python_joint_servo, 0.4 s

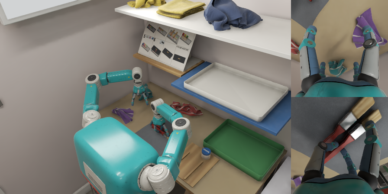R joints 102 1 -82 59 -84 82 77, 442 124 25, 0 0 -100, -100 0 0, 11, tips 0 -13 123, 78 0 121, 0 12 123, -81 0 118. L joints 87 77 -68 98 -79 94 -139, 488 354 141, 0 0 -100, -100 -1 0, 126, tips 0 73 123, 73 0 123, 0 -73 123, -73 0 123. Torso joints 302. Base. Camera -340 -722 1153, 51 62 -59, 73 -68 -8
right.servo_j([1.778, 0.017, -1.436, 1.024, -1.468, 1.425, 1.343])
right.gripper.move(0.011)
right.move_thumb(0.000, -0.013, 0.123)
right.move_index(0.078, 0.000, 0.121)
right.move_middle(0.000, 0.012, 0.123)
right.move_ring(-0.081, 0.000, 0.118)
left.servo_j([1.512, 1.338, -1.192, 1.707, -1.384, 1.632, -2.419])
left.gripper.move(0.126)
left.move_thumb(0.000, 0.073, 0.123)
left.move_index(0.073, 0.000, 0.123)
left.move_middle(0.000, -0.073, 0.123)
left.move_ring(-0.073, 0.000, 0.123)
torso.move(0.302)
base.move(0.000, 0.000, 0.000)

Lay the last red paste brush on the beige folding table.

right.servo_j([1.779, 0.018, -1.435, 1.024, -1.467, 1.426, 1.343])
right.gripper.move(0.020)
right.move_thumb(0.000, -0.018, 0.122)
right.move_index(0.075, 0.000, 0.123)
right.move_middle(0.000, 0.016, 0.124)
right.move_ring(-0.080, 0.000, 0.118)
